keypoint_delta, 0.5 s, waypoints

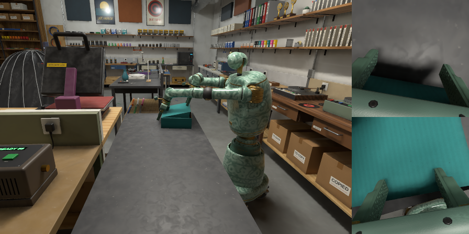R 99 409 1560, -34 94 1, 2 -1 100, 69. L -124 511 1514, -41 91 2, 3 -1 100, 91. Base. Camera 1349, 1 32 95, 100 -2 0

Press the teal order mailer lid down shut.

R502514500500500505500500496 L499505501499499499498499499 B500500500
